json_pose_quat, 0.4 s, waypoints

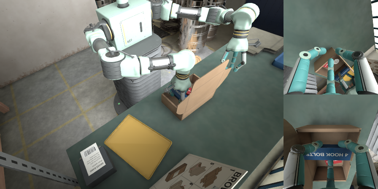R 539 -43 870, 0 0 -100, -85 52 0, 53, tips 0 -33 146, 28 15 145, -34 19 147. L 618 241 944, 26 -24 -94, 95 -13 29, 29, tips 0 23 146, 20 -11 147, -20 -11 147. Base. Camera 838 -431 1503, -54 31 -78, 59 80 -10
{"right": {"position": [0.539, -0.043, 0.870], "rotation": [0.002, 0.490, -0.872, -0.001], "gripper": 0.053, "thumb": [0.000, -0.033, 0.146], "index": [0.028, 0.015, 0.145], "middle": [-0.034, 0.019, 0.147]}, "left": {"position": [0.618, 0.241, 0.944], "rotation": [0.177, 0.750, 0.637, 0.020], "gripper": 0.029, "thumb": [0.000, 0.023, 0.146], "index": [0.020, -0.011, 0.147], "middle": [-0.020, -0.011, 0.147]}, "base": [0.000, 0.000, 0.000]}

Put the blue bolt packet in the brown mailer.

{"right": {"position": [0.540, -0.045, 0.810], "rotation": [0.001, 0.492, -0.871, 0.000], "gripper": 0.039, "thumb": [0.000, -0.028, 0.145], "index": [0.021, 0.012, 0.143], "middle": [-0.021, 0.011, 0.143]}, "left": {"rotation": [0.176, 0.750, 0.637, 0.021], "thumb": [0.000, 0.022, 0.146], "index": [0.020, -0.012, 0.147], "middle": [-0.020, -0.011, 0.146]}}
